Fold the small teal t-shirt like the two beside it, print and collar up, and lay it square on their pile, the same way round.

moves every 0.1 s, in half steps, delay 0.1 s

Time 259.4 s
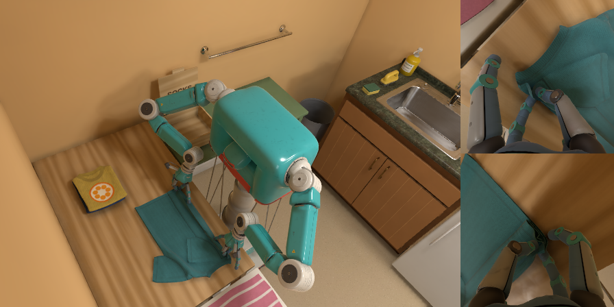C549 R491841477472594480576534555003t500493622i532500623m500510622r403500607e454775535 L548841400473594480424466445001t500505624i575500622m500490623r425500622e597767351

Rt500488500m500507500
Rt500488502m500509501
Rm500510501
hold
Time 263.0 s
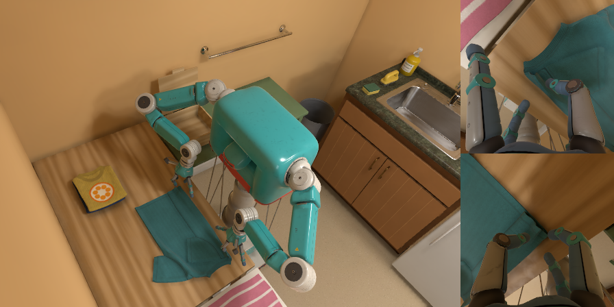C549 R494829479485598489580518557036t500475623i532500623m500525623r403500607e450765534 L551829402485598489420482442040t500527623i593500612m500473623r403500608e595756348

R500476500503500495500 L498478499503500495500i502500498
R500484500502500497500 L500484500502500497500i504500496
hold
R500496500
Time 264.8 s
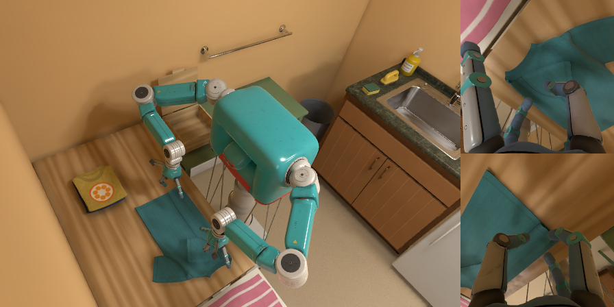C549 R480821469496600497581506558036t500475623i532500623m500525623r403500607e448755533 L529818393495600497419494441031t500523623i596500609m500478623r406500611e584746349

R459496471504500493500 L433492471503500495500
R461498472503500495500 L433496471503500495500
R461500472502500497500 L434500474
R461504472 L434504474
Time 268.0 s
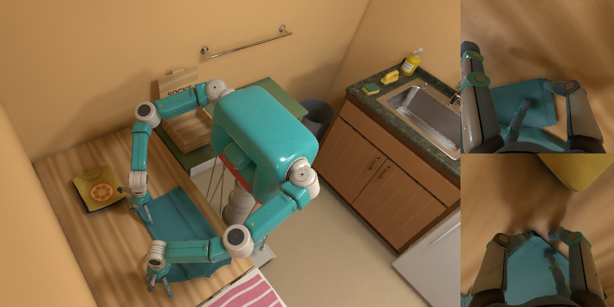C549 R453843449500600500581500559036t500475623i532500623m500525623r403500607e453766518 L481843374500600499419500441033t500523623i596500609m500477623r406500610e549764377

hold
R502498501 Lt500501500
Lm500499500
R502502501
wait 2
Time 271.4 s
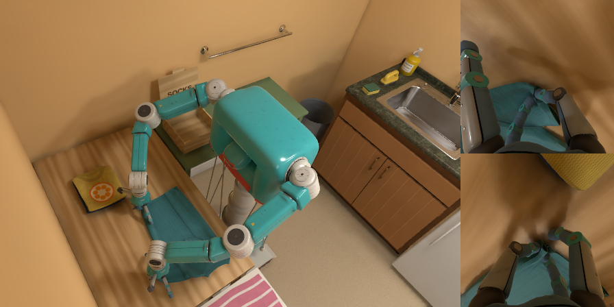C549 R453844449500600500581500559001t500497620i531500623m500512622r403500607e453766518 L481844374500600500419500441000t500502620i597500608m500489622r401500606e549765377

Lr498500498
Lm500511495
Lm500512494r499500499
hold
Lr501500500
hold
Lr502500501
L502496501r501500501
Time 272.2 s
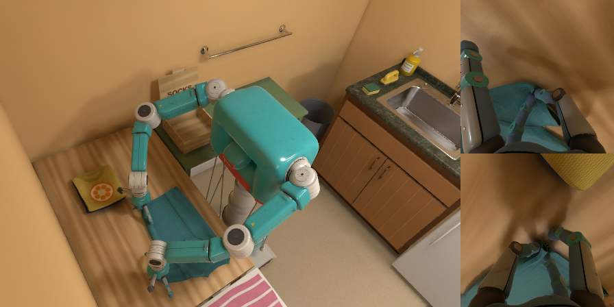C549 R453844449500600500581500559001t500497620i531500623m500512622r403500607e453766518 L481843374500600500419500441000t500503621i597500608m500490622r403500607e549765377

R502498501 L503492502
R501496503 L505488503
R501494503499500502500m500488494 L507484504499500502500
R502492501 L507478507
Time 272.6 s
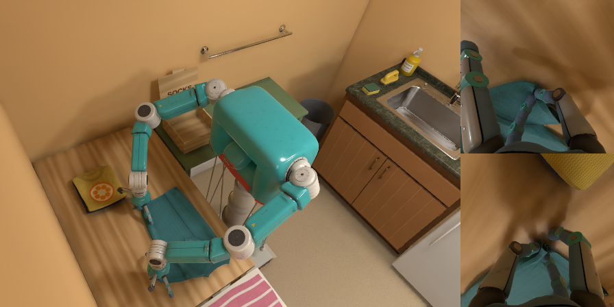C549 R453844449500600500581500559001t500497621i531500623m500512623r403500607e453766518 L482842374500600499419500441000t500503621i597500608m500490622r403500607e551763374

R502490501499500502500 L509476508499500502500
R503488502498500503500 L512474510499500502500
R503486502 L517472511499500502500
R505486503498500503500m500487494 L518470512499500502500
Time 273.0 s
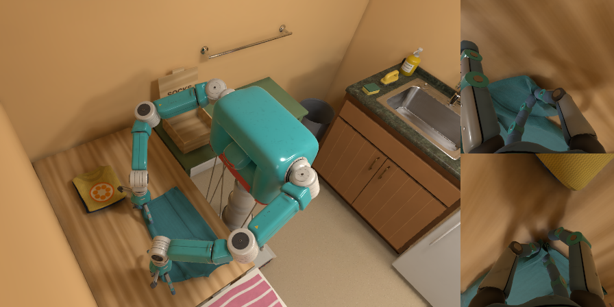C549 R453842449498600498581502559001t500497621i531500623m500511623r403500607e452765519 L484837376498600498419498441000t500503621i597500608m500490622r403500607e554760369

R505488503 L519472515498500503500
R505490503499500502500 L519472515
R505488503498500503500m500487493 L521474516499500502500
R505488503498500503500 L523474515498500503500
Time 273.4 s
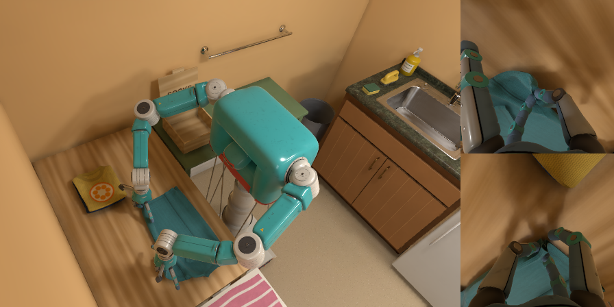C549 R454840450497600497581504558001t500496621i531500623m500511623r403500607e452764520 L488832379497600497419496441000t500503621i597500608m500490622r403500607e558756365

R507490504497500505500 L524474518498500503500
R507492507497500505500 L526474519498500503500
R507492507497500505500 L527474520497500505500
R508490505496500507500 L529476521497500505500
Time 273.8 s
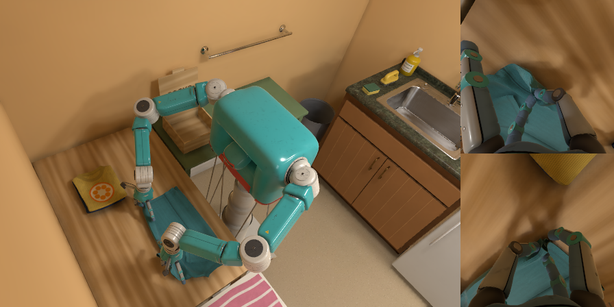C549 R455838451493600495581508558001t500496621i531500623m500511623r403500607e451763522 L493826383494600495419492441000t500503621i597500608m500490622r403500607e563753360

R510490507496500507500 L532478524498500503500
R509492508497500505500 L532478524498500503500e520480484
R507494507497500505500 L532480524497500505500
R508494505496500507500 L532486524497500505500
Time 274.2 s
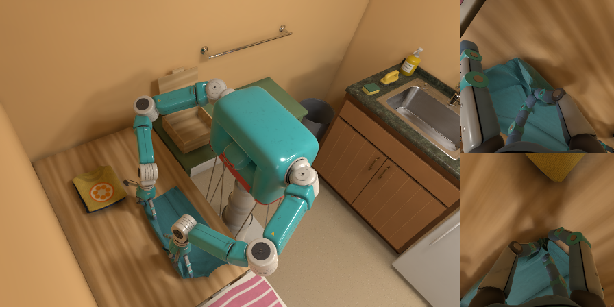C549 R457837452489599492580514558001t500496621i531500623m500511623r403500607e450763525 L500822387490599493420488442000t500503621i597500608m500490622r403500607e567749357

R510496507494500506500 L532490524497500505500
R510496507494500506500 L531496522497500505500
R508498505496500507500e497496508 L529502521497500505500
R508498505496500507500 L531506522496500502500
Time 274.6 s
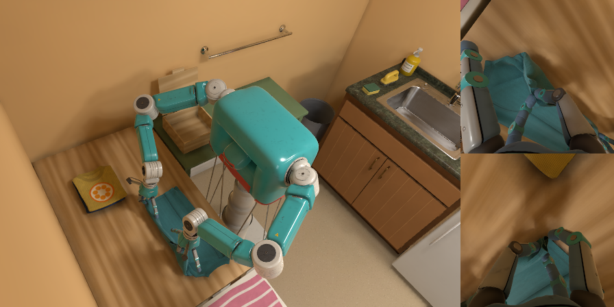C549 R458837453484598488579520557001t500496621i531500623m500511623r403500607e450763527 L506821392486599490420483442000t500503621i597500608m500490622r403500607e570749355

R508498505496500507500 L531510522496500502500
R510500507495500508500 L531512522497500505500
R510500507495502508500 L529514521497500505500
R510500507496502507500 L529516521497500505500
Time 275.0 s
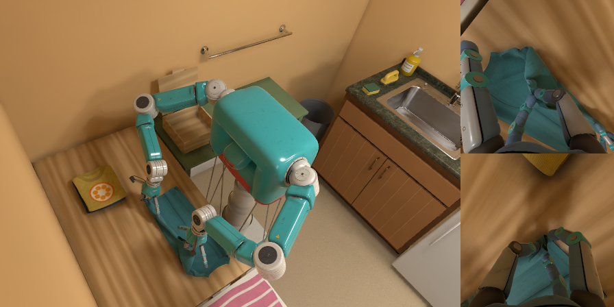C549 R460837454479597485578526557001t500496621i531500623m500510623r403500607e450763528 L513824397483598487421479443000t500503621i597500608m500490622r403500607e572751355

R507502507496500507500 L529516521497500505500
R507502507495500508500 L527516520497500505500
R508500505495500508500 L524514518497500505500
R507500504496500507500 L524514518497502505500
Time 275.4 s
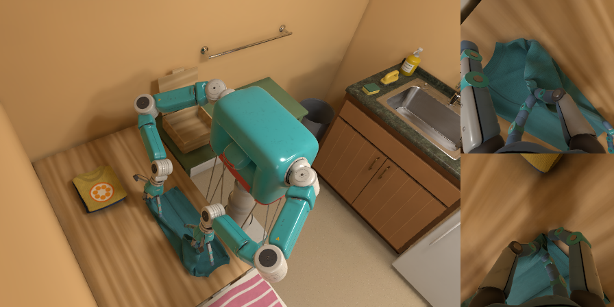C549 R462838455474595481577532555001t500496621i531500623m500510623r403500607e450765529 L518828401479597485422474443000t500503621i597500608m500490622r403500607e573756355

R506502506496500507500 L524516518e501514503
R507502507494500506500 L524516518498500503500e499514504
R508502505494500506500 L522516517497500505500
R507502504496500507500 L521516516497500505500
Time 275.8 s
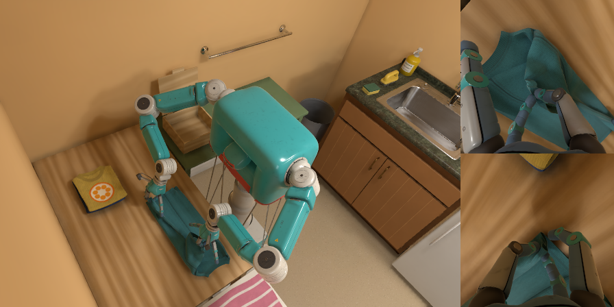C549 R463839456470593477575538554001t500496621i531500623m500510623r403500607e451767531 L523832405476596483423471444000t500503621i597500608m500490622r403500607e574759356

R507502504496500507500 L520516513496500502500
R505502503497500505500 L517514511496500502500
R504502505497500505500 L514512512498500503500
R505500503 L512510508
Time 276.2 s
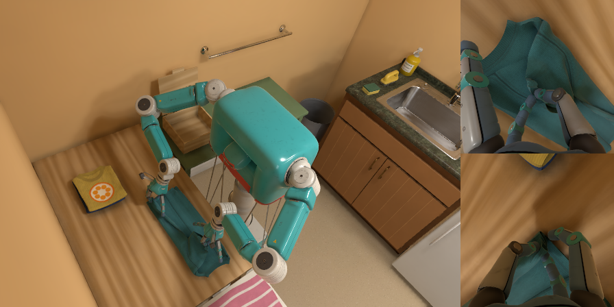C549 R464840457465590475573543553001t500496621i531500623m500510623r403500607e452768532 L527836407474594481423467445000t500503621i597500608m500490622r403500607e574764357

R503500502498500503500 L510508507499500502500
R502500501 L508506505
R503500502499500502500 L505504503499500502500
L503500502
